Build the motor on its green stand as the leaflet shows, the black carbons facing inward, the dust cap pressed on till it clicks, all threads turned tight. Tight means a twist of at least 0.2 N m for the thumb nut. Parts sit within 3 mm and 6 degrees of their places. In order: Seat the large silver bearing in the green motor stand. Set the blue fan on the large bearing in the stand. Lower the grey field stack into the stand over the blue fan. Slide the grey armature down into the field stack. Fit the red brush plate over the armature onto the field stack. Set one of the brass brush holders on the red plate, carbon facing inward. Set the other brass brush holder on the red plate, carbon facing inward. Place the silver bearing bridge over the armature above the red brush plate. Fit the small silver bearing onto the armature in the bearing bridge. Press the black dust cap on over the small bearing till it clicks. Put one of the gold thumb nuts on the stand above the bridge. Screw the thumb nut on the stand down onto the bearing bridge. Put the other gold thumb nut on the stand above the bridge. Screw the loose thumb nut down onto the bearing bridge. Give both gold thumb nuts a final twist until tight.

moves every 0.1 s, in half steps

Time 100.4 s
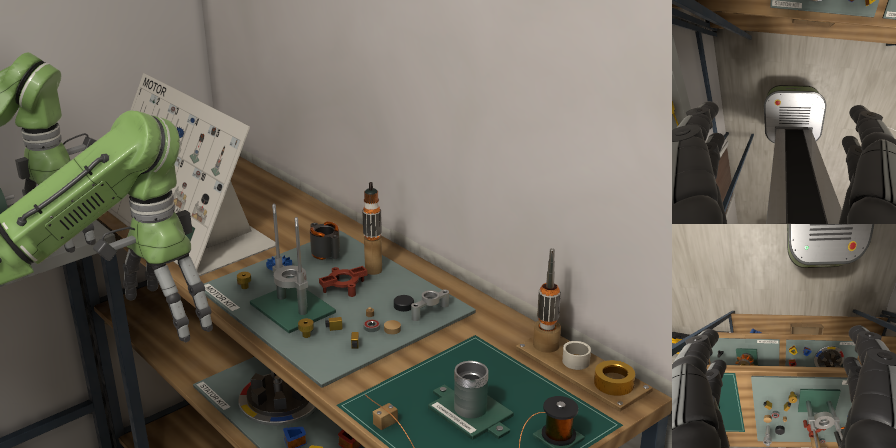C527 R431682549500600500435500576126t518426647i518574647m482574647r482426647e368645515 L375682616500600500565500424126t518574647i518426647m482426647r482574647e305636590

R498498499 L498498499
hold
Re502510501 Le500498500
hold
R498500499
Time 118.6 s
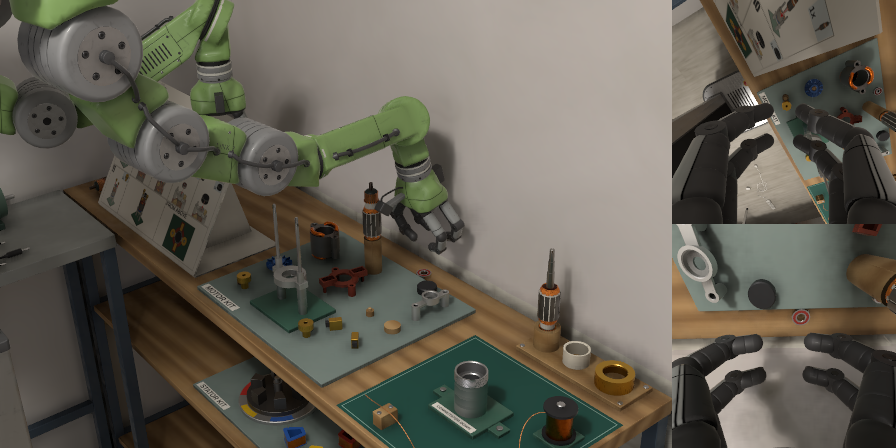C527 R533707638520597515440500580036t518474630i518526630m482526630r482474631e464635576 L443668648500600500598500520021t518519647i518482646m482482647r482518647e376632619

R500516539e510484529
R497514536504500498500
R498508522
hold
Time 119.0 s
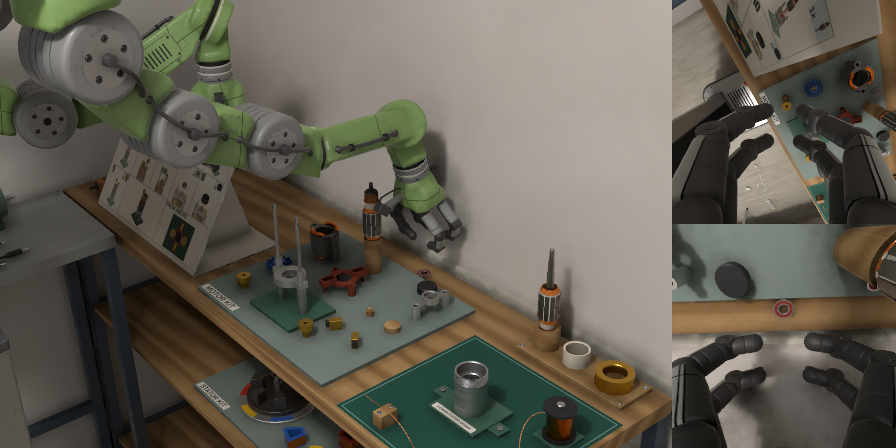C527 R533710645522596516440500580036t518474630i518526630m482526630r482474631e466632581 L443668648500600500598500520021t518519647i518482646m482482647r482518647e376632619

hold
hold
hold
hold
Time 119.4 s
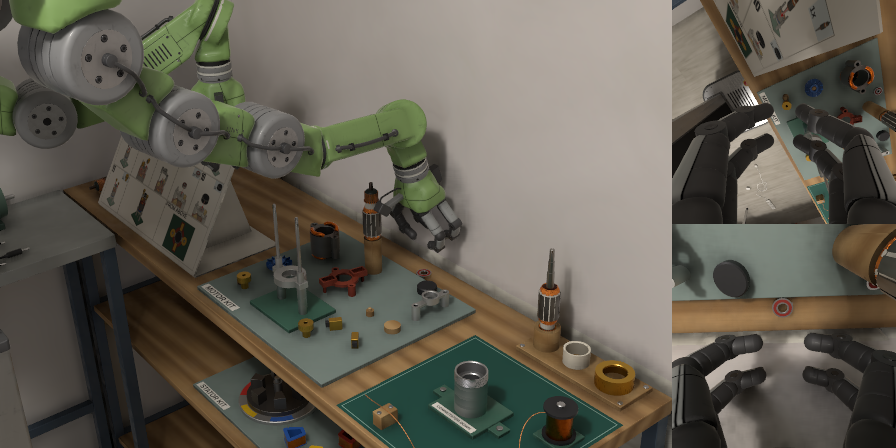C527 R533710645522596517440500580036t518474630i518526630m482526630r482474631e466632581 L442667648500600500598500520021t518519647i518482646m482482647r482518647e376632619

R500498496 L498500499
L498502499
hold
hold
hold
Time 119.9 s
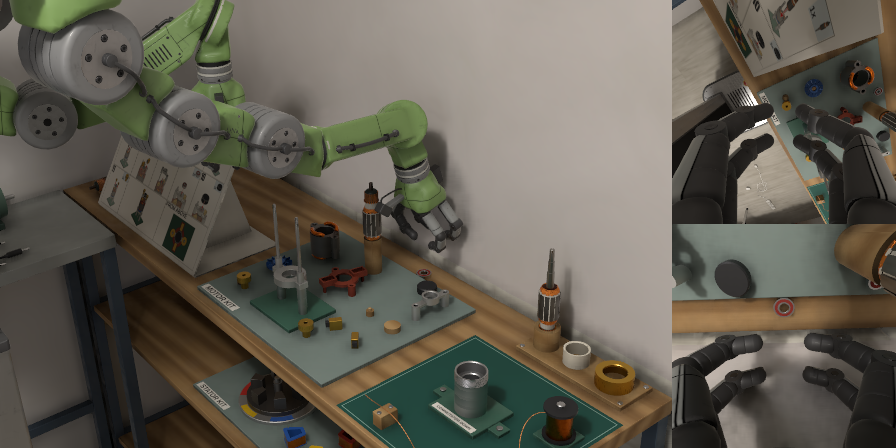C527 R533710645522596517440500580036t518474630i518526630m482526630r482474631e466632581 L443668648500600500598500520021t518519647i518482646m482482647r482518647e376632619

R498502496 L498504496
R498516496e502514501 L498516496e502514501
R498532499e502528504 L498532499e503530502
R498544499e502538504 L498544499e503542502
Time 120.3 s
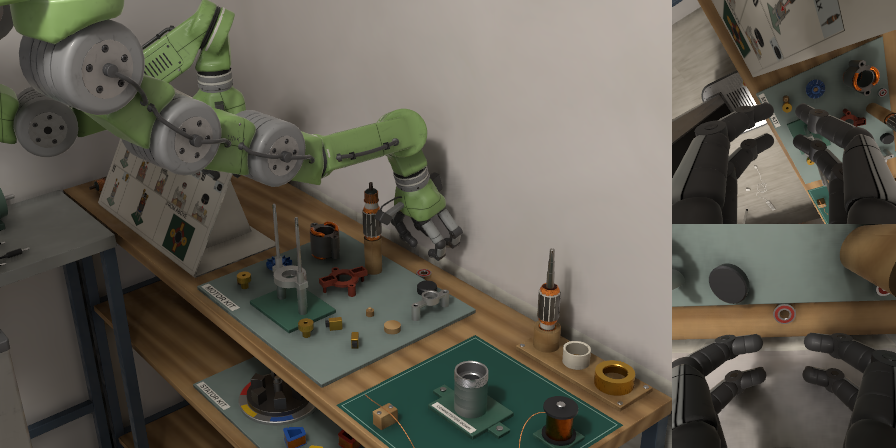C527 R533715645522596516440500580036t518474630i518526630m482526630r482474631e467635581 L442673648500600500598500520021t518519647i518482646m482482647r482518647e376636619

R498542499e502538504 L500544500e503544502
R498534499e500538500 L498536499e503538502
R498518499e500528500 L498520499e503524502
hold
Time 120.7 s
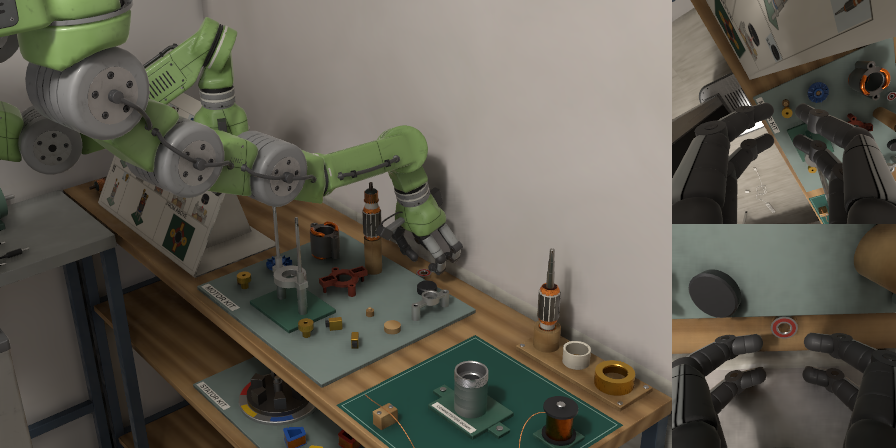C527 R533722645522596517440500580036t518474630i518526630m482526630r482474631e466643581 L443679648500600500598500521021t518519647i518482646m482482647r482518647e376643619

hold
L497498498
hold
hold
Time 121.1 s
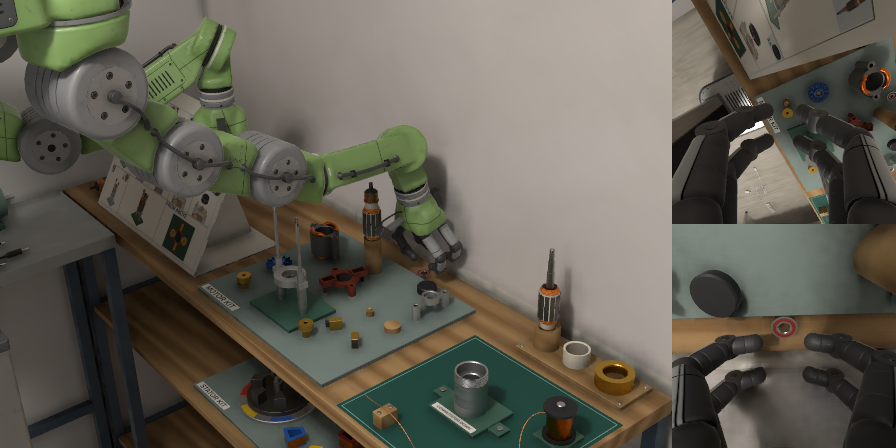C527 R533721645522596517440500580036t518474630i518526630m482526630r482474631e466643581 L442679648500600500598500520021t518519647i518482646m482482647r482518647e376643619

R498508499
R499520502
R499526502
R498524499
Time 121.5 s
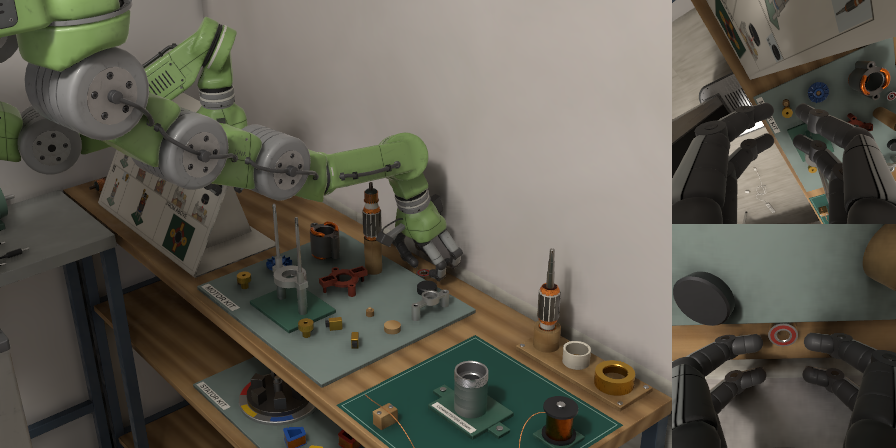C527 R533726645522596516440500580036t518474630i518526630m482526630r482474631e468641582 L442679648500600500598500520021t518519647i518482646m482482647r482518647e376643619

R498516496
hold
hold
Rt500501500i500499500m500499500r500501500
Rt500505500i500495500m500495500r500505500
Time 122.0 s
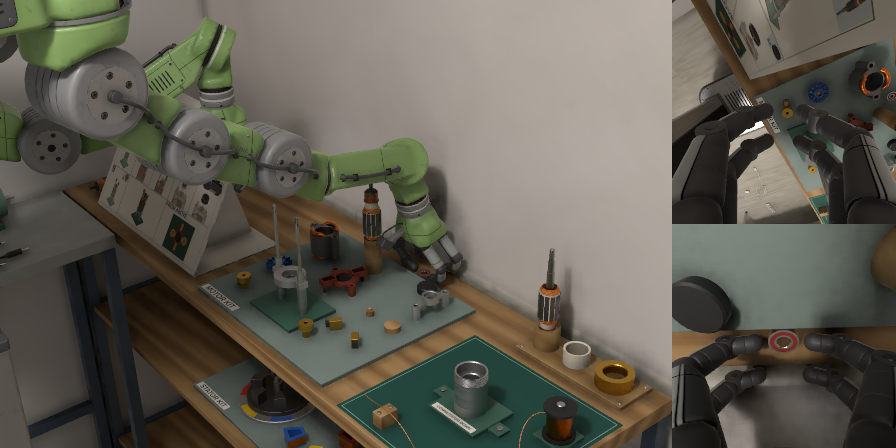C527 R534727645522596517440500580035t518475630i518526630m482526630r482474631e469641583 L442679648500600500598500520021t518519647i518482646m482482647r482518647e376643619

hold
Rm500495500r500505500
Rt500502500i500496500m500495500r500505500
R497498498t500502500i500496500m500495500r500505500
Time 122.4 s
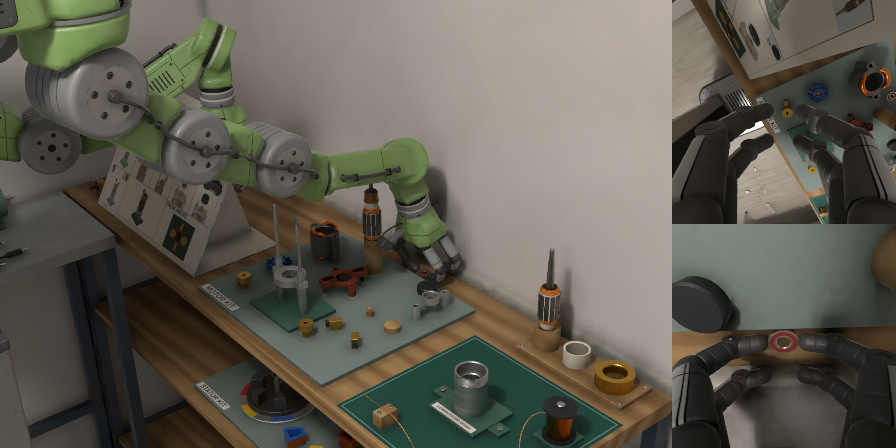C527 R534727645522596516440500580026t518479630i518521630m482519630r482481631e469641583 L442679648500600500598500520021t518519647i518482646m482482647r482518647e376643619

Rt500499500i500499500m500495500r500505500
Rt500497500i500501500m500495500r500505500
Rm500495500r500505500
Rm500495500r500505500
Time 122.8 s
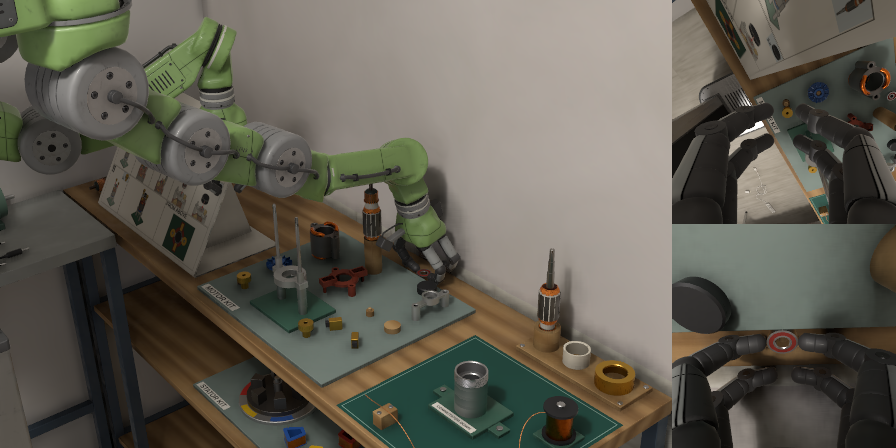C527 R533727645522596516440500580028t518477630i518521630m482514630r482486631e468641583 L442679648500600500598500520021t518519647i518482646m482482647r482518647e376643619

Rm500495500r500505500
Rm500495500r500505500
Rm500495500r500505500
Rm500495500r500505500
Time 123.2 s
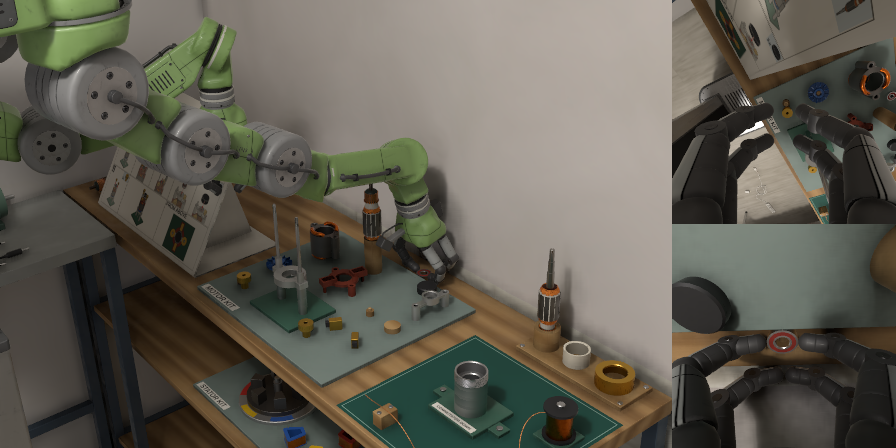C527 R533727645522596516440500580028t518477630i518521630m482508631r482492631e468641583 L442679648500600500598500520021t518519647i518482646m482482647r482518647e376643619

Rt500503501m500498500r500502500
Rt500506499i500496499m500498498r500503498
Rm500497498
Rt500505499i500495499r500503498
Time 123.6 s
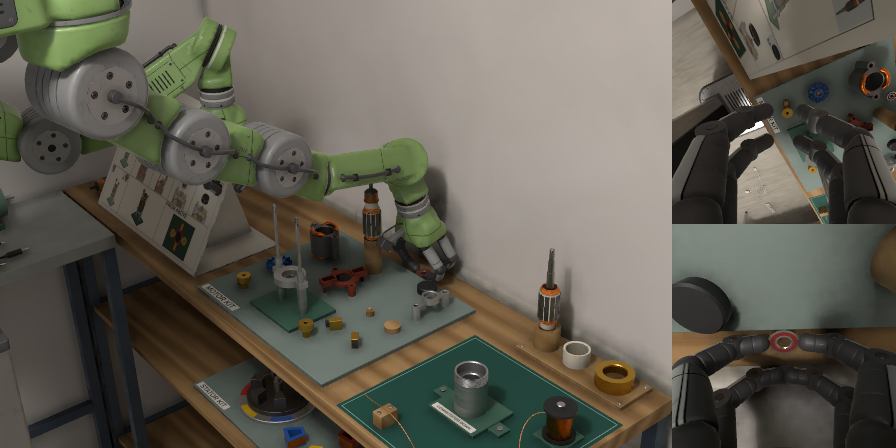C527 R533728645522596516440500580024t518480630i518520630m482507630r482493630e469641583 L442679648500600500598500520021t518519647i518482646m482482647r482518647e376643619

hold
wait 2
R498496499 L499496497
R498486499e502484504 L499486497e503486502
R499468497e502466501 L498470499e503470502
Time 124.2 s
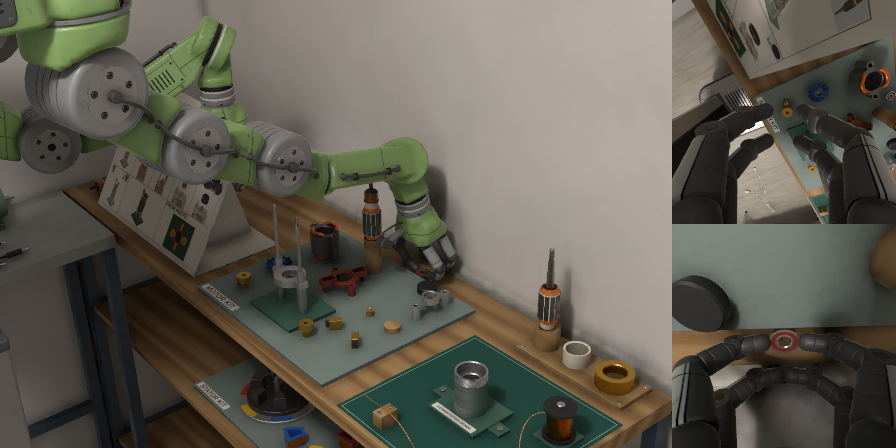C527 R533727645522596516440500580023t518481631i518520631m482506630r482493630e469640583 L443678648500600500598500520021t518519647i518482646m482482647r482518647e376642619

R498454496e502454501 L498456499e503458502
R496450495i500495498m500496499r500504499e502448501 L497452498e503454502
R495458497t500502500i500498500e502452504 L497458498e503460502
R497472498t500501501i500501501m500500501r500500501e502466504 L498474499
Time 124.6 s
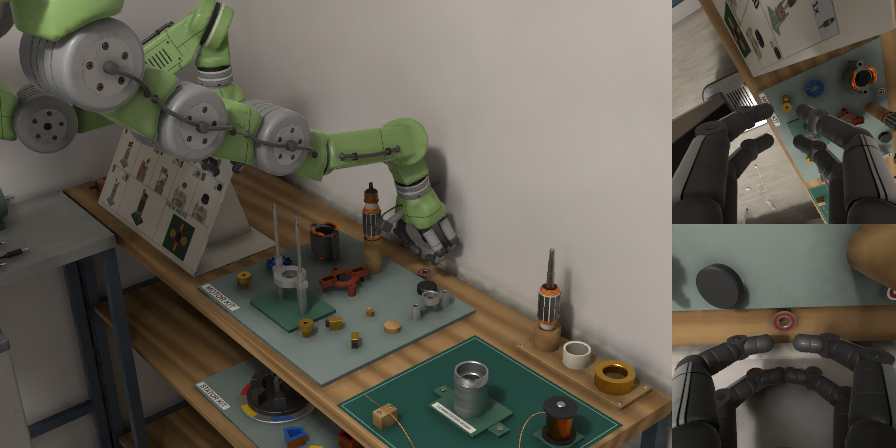C527 R533717645522596517440500580015t518484630i518516629m482506630r482494631e469631583 L442669648500600500598500520021t518519647i518482646m482482647r482518647e376633619

Rt500505501i500497502m500498500r500502500
Rt500506501
Rt500506500i500496500
Rt500505500i500495500
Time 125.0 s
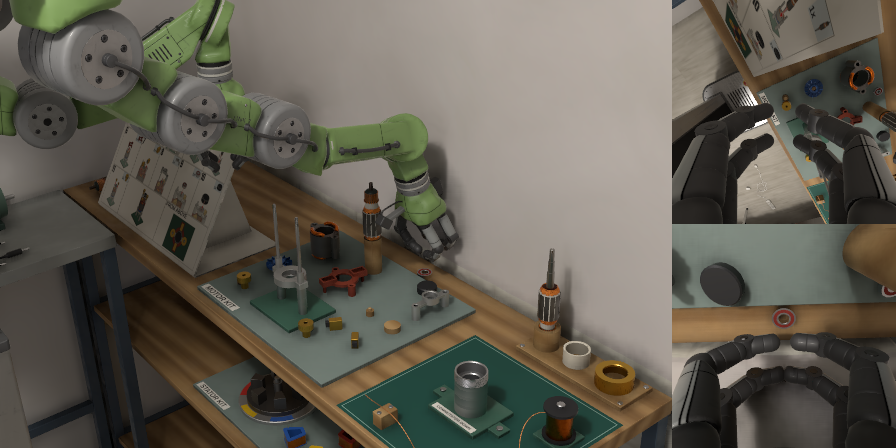C527 R533717646522596516440500580007t518490631i518513631m482506631r482493632e469629583 L443668648500600500598500520021t518519647i518482646m482482647r482518647e376632619

Rt500505500i500495500
Rt500504500i500495500
Rt500503500i500495500
R497498498t500499500i500499500
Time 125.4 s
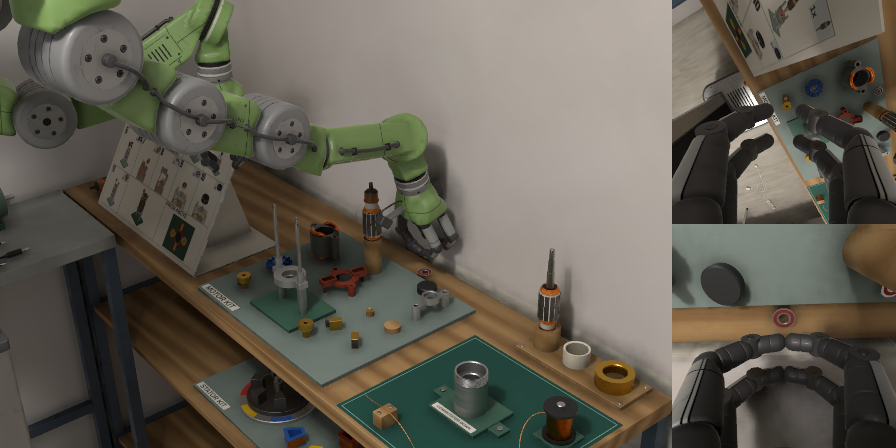C527 R533716645522596517440500580000t518495631i518508631m482506631r482493632e469629583 L442668648500600500598500520021t518519647i518482646m482482647r482518647e376632619

Rt500502498i500496497m500494497r500506497
R498496496t500502498i500497497m500495497e498508499
R498496496t500503498i500496497m500494496e496520495 Le503502502
Rt500502499i500497498m500495497e497526498 Le506504501
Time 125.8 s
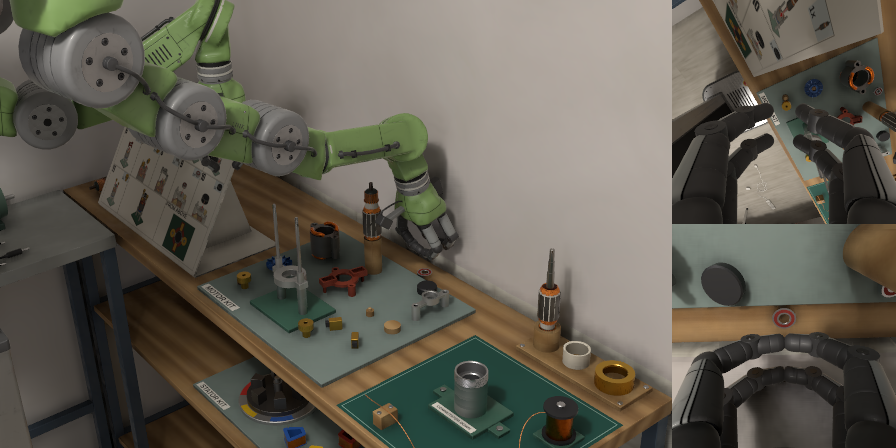C527 R533717645522596516440500580000t518495630i518507630m482506631r482494631e468632582 L443668648500600500598500520021t518519647i518482646m482482647r482518647e376633619

R497500498i500497499m500496498r500504497e498520499 Le506504501
hold
Rt500501499i500498499
hold
Rm500497498
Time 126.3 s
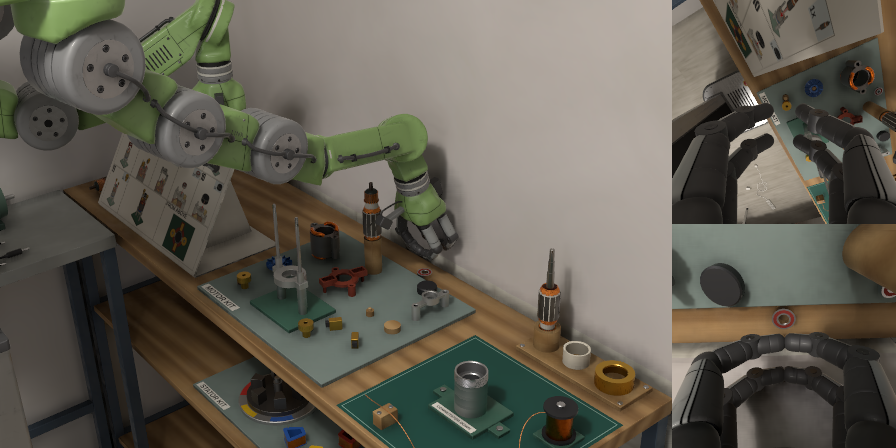C527 R533717645522596516440500580000t518495630i518508630m482506631r482494631e467635582 L443668648500600500598500520021t518519647i518482646m482482647r482518647e376633619

Rr500504498
R499492497r500503498
R498476499498500503500t500496501i500503500m500503499r500497499
R498460499496500507500t500487502i500512501m500514500r500486500
R500448500493500508500t500481502i500518501m500521500r500480500
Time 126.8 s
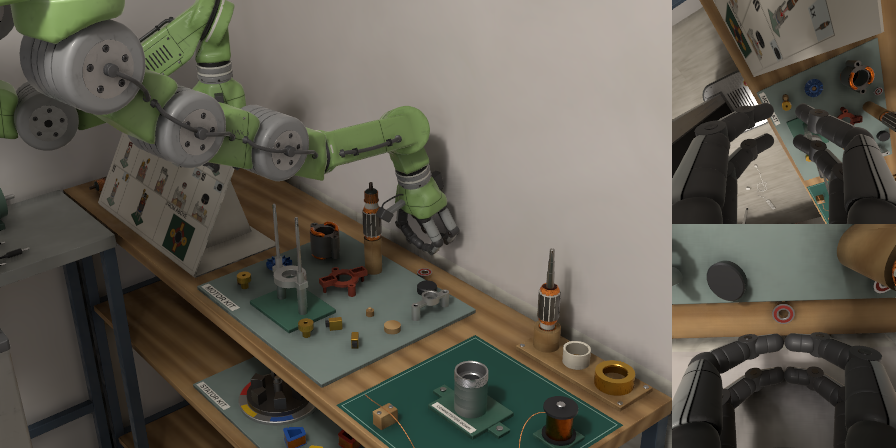C527 R533713645520597515440500580004t518490631i518510630m482509630r482490630e468633582 L443668648500600500598500520021t518519647i518482646m482482647r482518647e376633619

R500442500493500508500t500483501i500516500r500482500
R500442500493500508500
R498452499496500507500m500504500r500496500
R498470499497500505500t500500499
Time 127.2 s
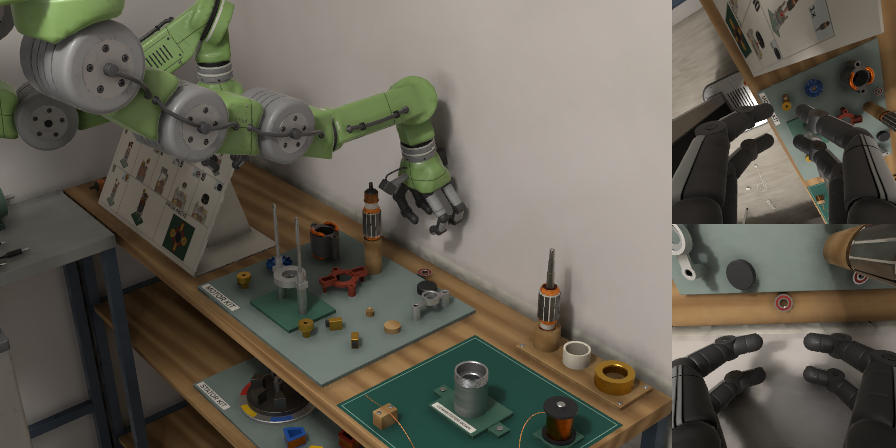C527 R534702646515598511440500580036t518473632i518526630m482527631r482473631e470627584 L443668648500600500598500520021t518519647i518482646m482482647r482518647e376633619

R498486499
hold
Rm500499500r500501500
R498500496 L498500499
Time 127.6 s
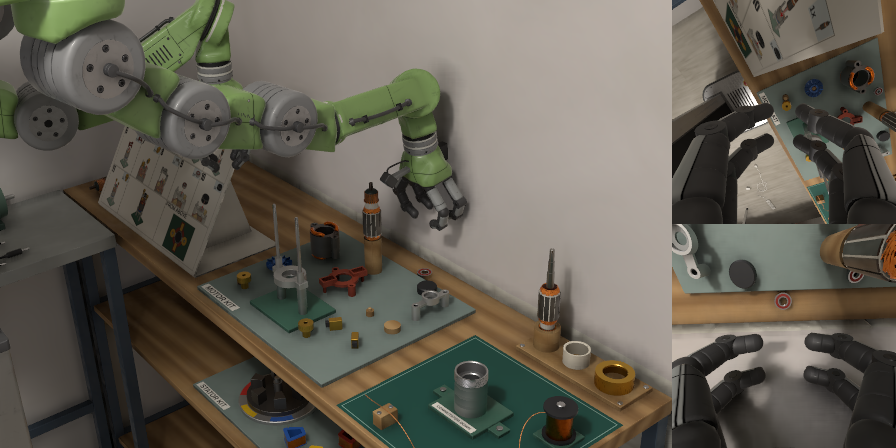C527 R534700646514599510440500580036t518474631i518526630m482527631r482473631e471626585 L443668648500600500598500520021t518519647i518482646m482482647r482518647e376633619

R498508496e501504503 L498508499e504510500
R497522498e501514503 L498522499e504524500
R497538498e502522504 L498540499e502536501
R497540498e502526504 L498540499e502538501
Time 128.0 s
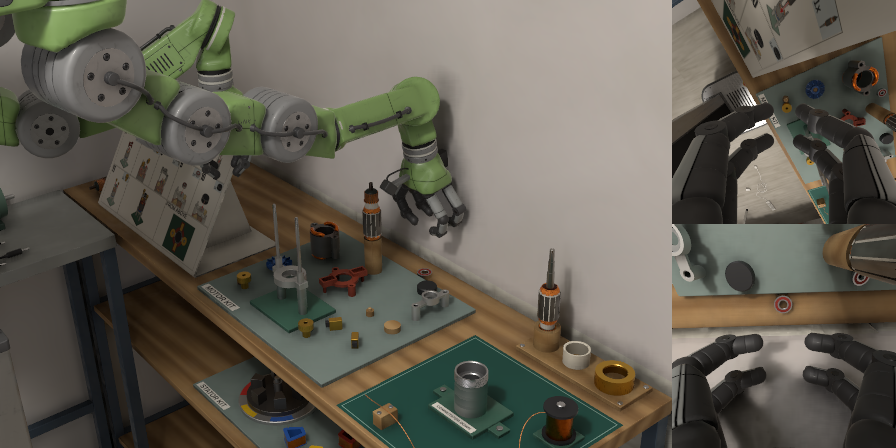C527 R534705646514599510440500580036t518474631i518526630m482526631r482474631e471629585 L443673648500600500598500521021t518519647i518482646m482482647r482518647e376637619

R499534497e502528501 L498534499e502534501
R499528497e502530501 L499530497e502532501
R498528496e502530501 L498530496e502532501
R497528498e502528501 L497530498e503532502
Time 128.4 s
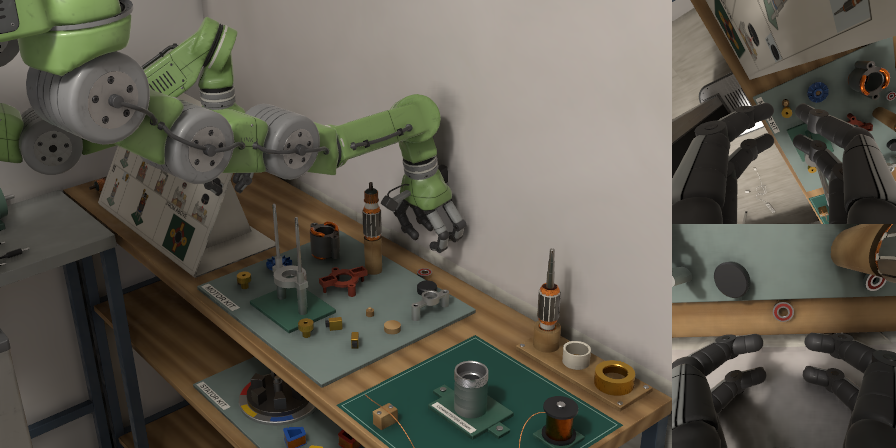C527 R534712646514599510440500580036t518474631i518526630m482526631r482474631e471635585 L443680648500600500598500520021t518519647i518482646m482482647r482518647e376644619

R497530498e501528503 L498532499e503534502
R497530498e502528501 L498530499e503532502
R497528498e502528501 L498528499e503530502
R499526497e502528501 L498528499e502528501
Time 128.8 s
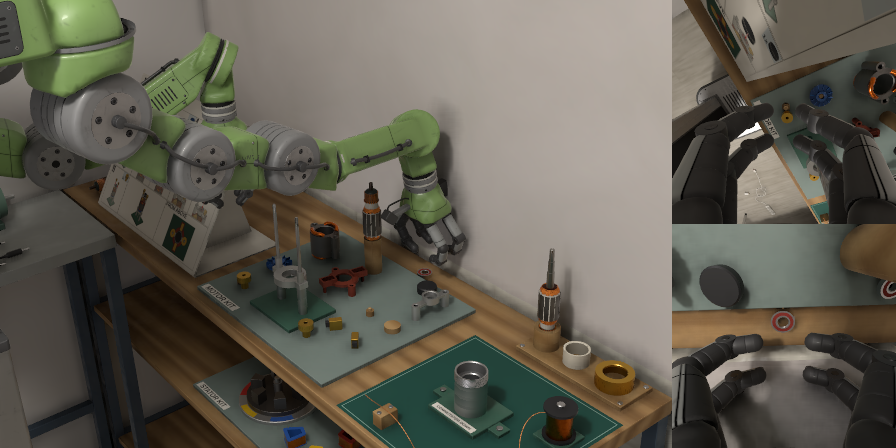C527 R534719646514599510440500580036t518474631i518526630m482526631r482474631e471642585 L443686648500600500598500520021t518519647i518482646m482482647r482518647e376651619

R498526496e501530503 L498528499e504530500
R498518496e499528502 L499518497e506524501
Le503510502
R498498499e501502503 Le504502500
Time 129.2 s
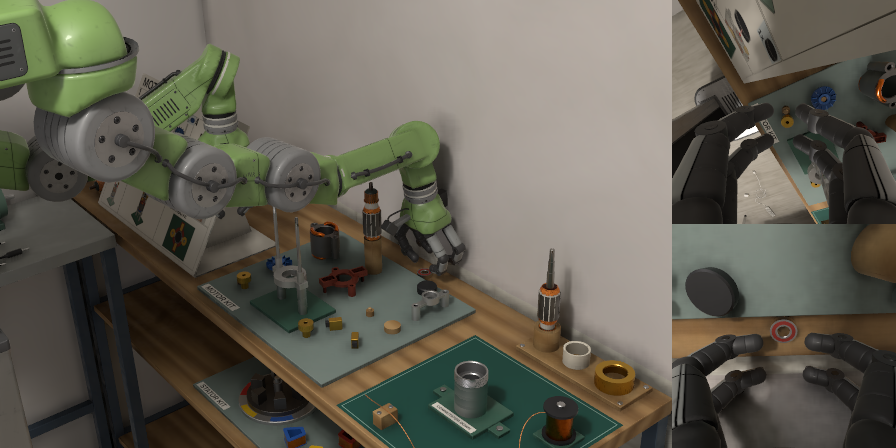C527 R534723646514599510440500580036t518474631i518526630m482526631r482474631e471648585 L443691648500600500598500520021t518519647i518482646m482482647r482518647e376656619

Re501496503 L497498498
Re502498504 Le503502502
hold
R497504498
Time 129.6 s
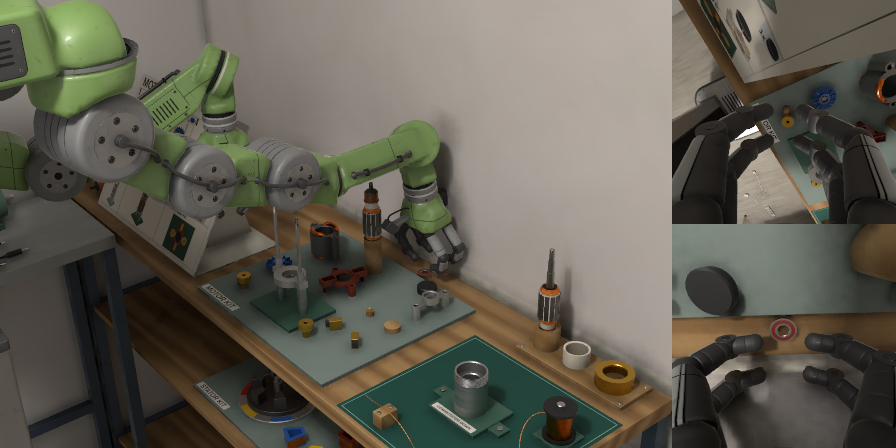C527 R534723646514598510440500580036t518474631i518526630m482526631r482474631e471648585 L442690648500600500598500520021t518519647i518482646m482482647r482518647e376656619

R497516498
R497524498
R498522499
R499514497
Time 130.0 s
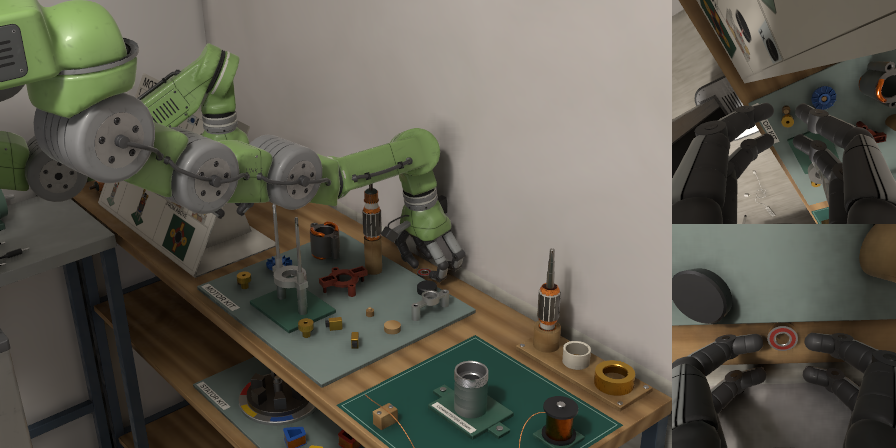C527 R534727646514599510440500580036t518474631i518526630m482526631r482474631e472647586 L443690648500600500598500520021t518519647i518482646m482482647r482518647e376656619

hold
hold
Rt500502500i500498500m500497500r500503500
Rt500504500i500495500m500495500r500505500
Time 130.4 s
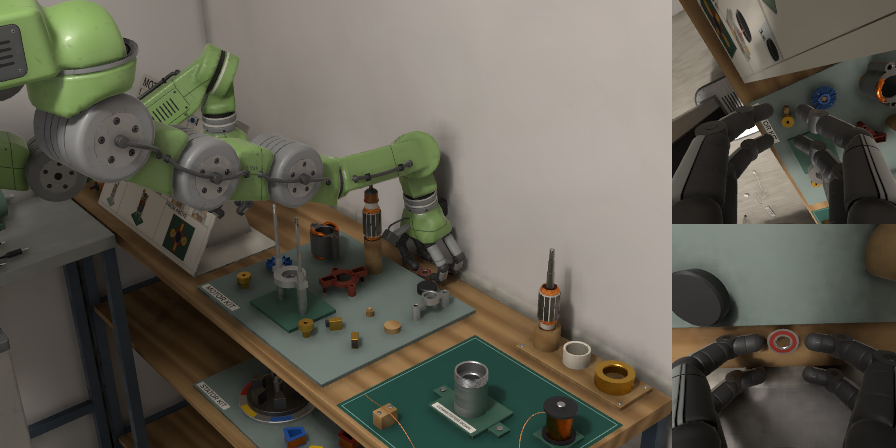C527 R534728646514599510440500580034t518475631i518526630m482525631r482475631e472647586 L442690648500600500598500520021t518519647i518482646m482482647r482518647e376656619

Rm500495500r500505500
Rt500503500i500495500m500495500r500505500
Rt500502500i500496501m500495500r500505500
Rt500502500i500496501m500495500r500505500
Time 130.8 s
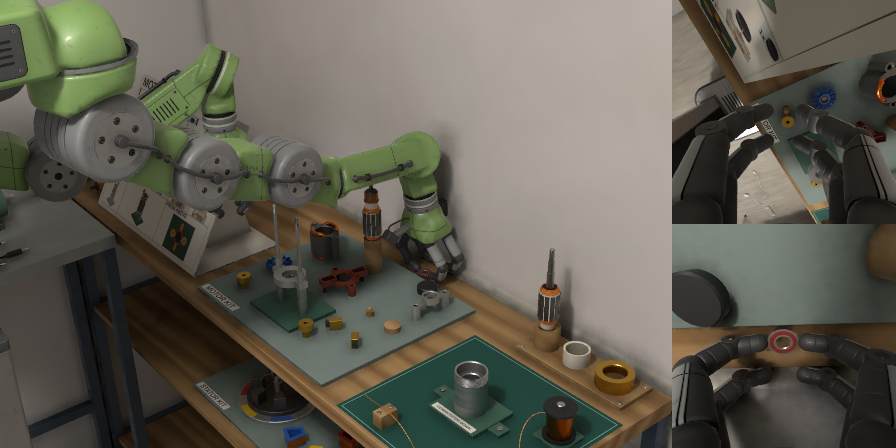C527 R534728646514599510440500580025t518479631i518520630m482519631r482481631e472647586 L443690648500600500598500520021t518519647i518482646m482482647r482518647e376656619

Rt500503500i500495500m500495500r500505500
Rt500498500i500501500m500495500r500505500
Ri500501500m500495500r500505500
R497500498m500495500r500505500
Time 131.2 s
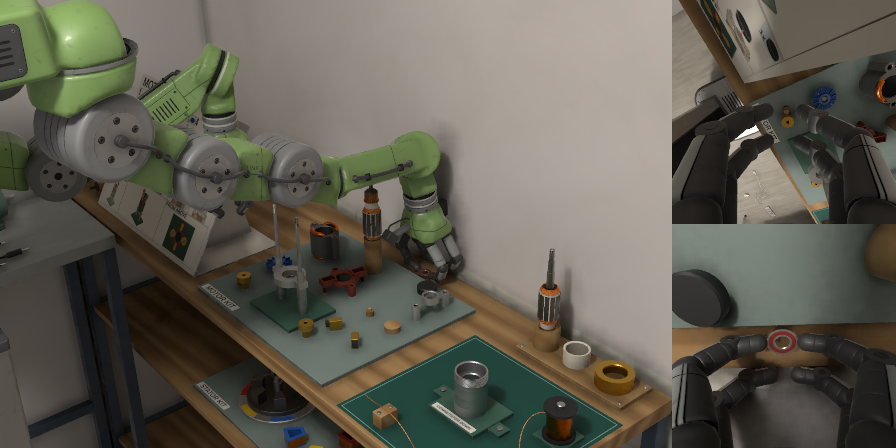C527 R534728646514599510440500580026t518478630i518520630m482513631r482487631e472647586 L442690648500600500598500520021t518519647i518482646m482482647r482518647e376656619

Rm500495500r500505500
Rm500495500r500505500
Rm500495500r500505500
Rm500495500r500505500
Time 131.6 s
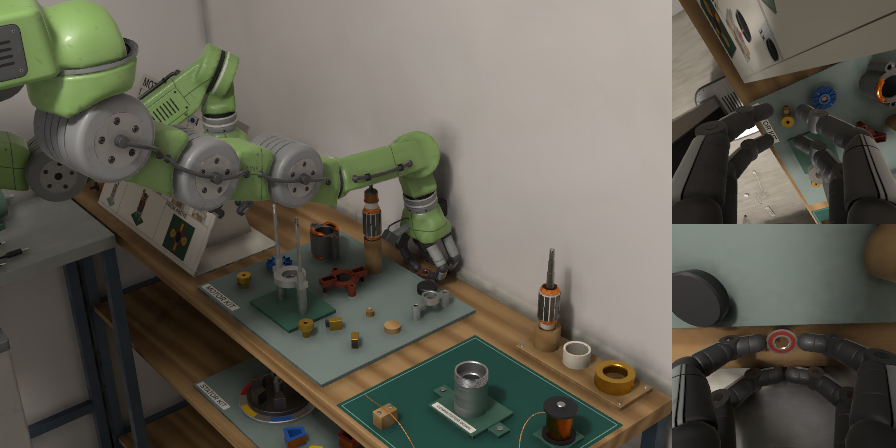C527 R534728646514599510440500580026t518478630i518520630m482508631r482492631e472647586 L443690648500600500598500520021t518519647i518482646m482482647r482518647e376656619

Rt500505500i500498500m500498499r500502499
Rt500507499i500494498m500496497r500504497
Rm500496497r500504497
Rt500505499i500493498
Rm500496498r500504498
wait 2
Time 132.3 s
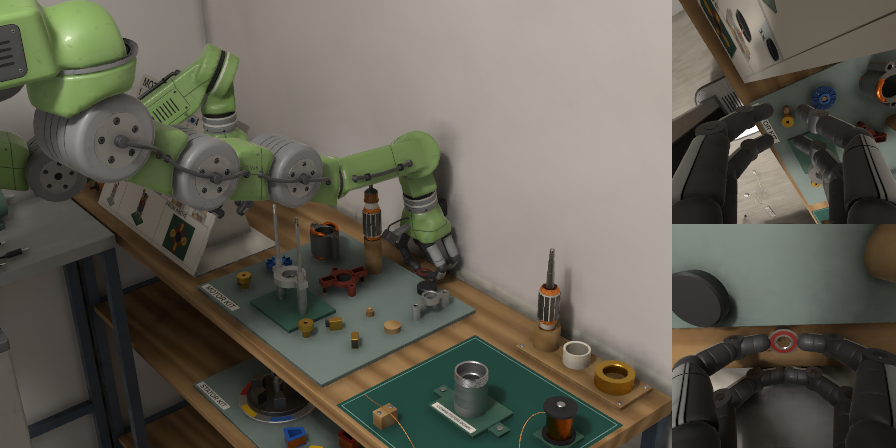C527 R534728646514599510440500580022t518481631i518519631m482506630r482494630e472647586 L442690648500600500598500520021t518519647i518482646m482482647r482518647e376656619

R498496496
R498494496
R498488499i500494498
R500482500501500498500t500503499i500495498m500497499r500502499
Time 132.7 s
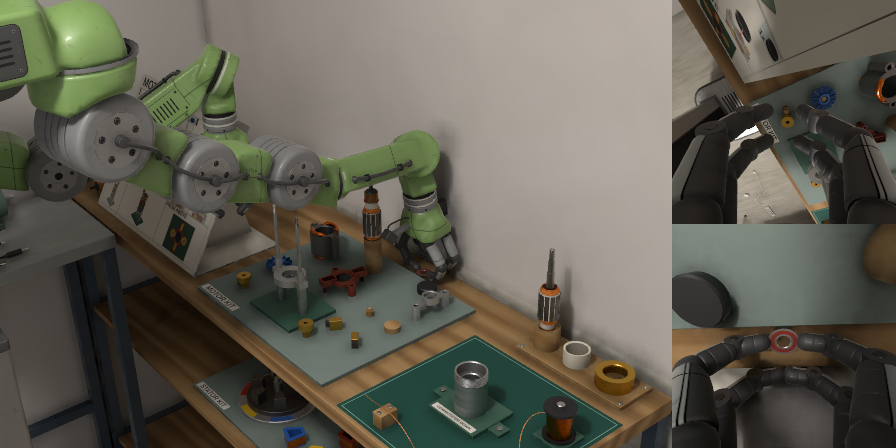C527 R534727646514599510440500580022t518481631i518519631m482506630r482494630e472647586 L443690648500600500598500520021t518519647i518482646m482482647r482518647e376656619

R498480499
R496480495
R497476498
R497480498
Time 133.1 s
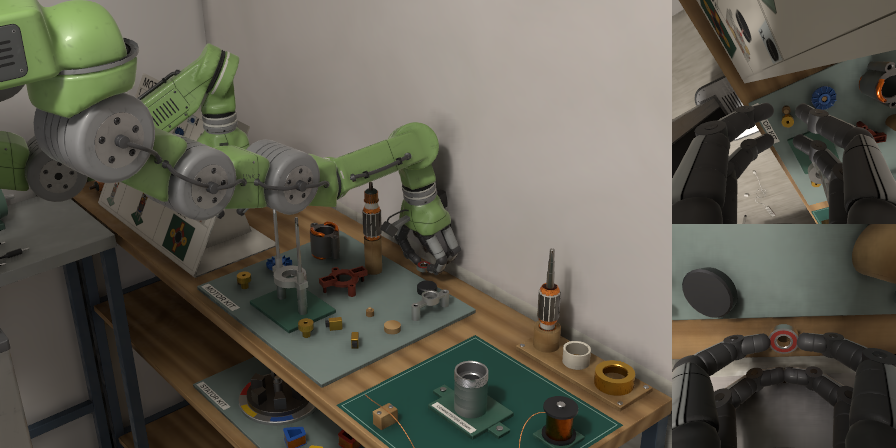C527 R534723646514598511440500580023t518481631i518520631m482506630r482494630e471649585 L442690648500600500598500520021t518519647i518482646m482482647r482518647e376656619

R498486499
hold
hold
hold
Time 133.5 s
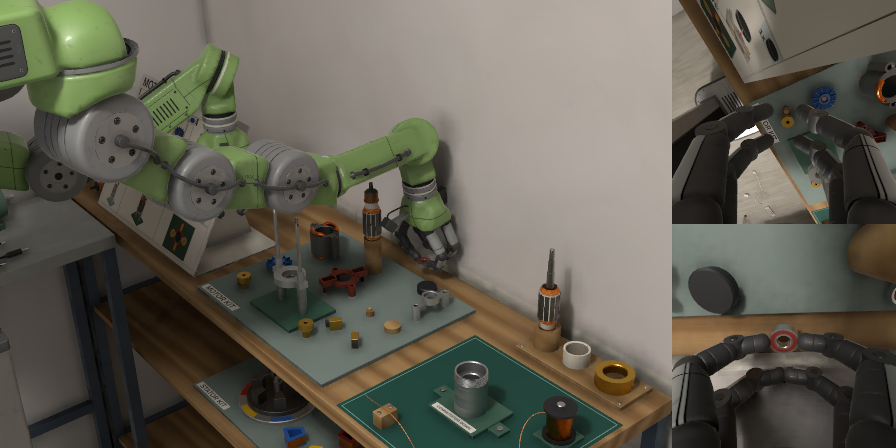C527 R534722646514598511440500580023t518481631i518520631m482506630r482494630e471649585 L443690648500600500598500520021t518519647i518482646m482482647r482518647e376656619

R496478491
R494458478500502500500
R489460444500504500500
R483474411500506500500
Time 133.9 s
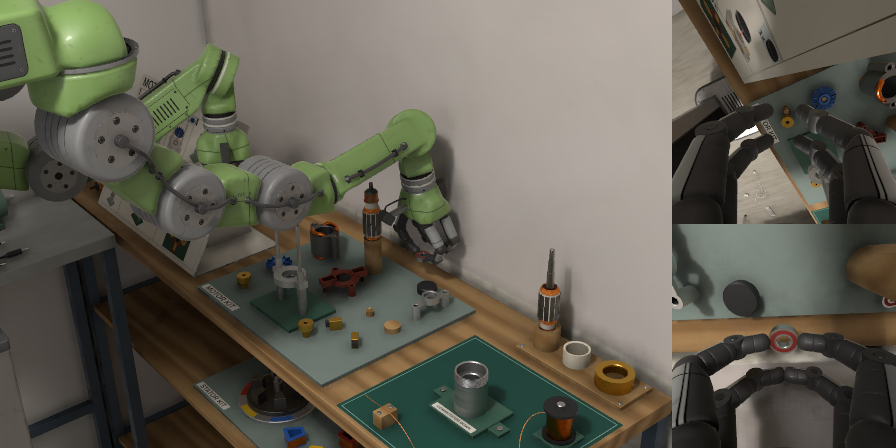C527 R532716639515598510441500581023t518481631i518520631m482506630r482494630e468653580 L443690648500600500598500520021t518519647i518482646m482482647r482518647e376656619

R480486393500508500500
R479488390499510502500t500504498i500494498m500497498r500503498
R475490390499510502500m500496498r500504498
R468492393497510501500
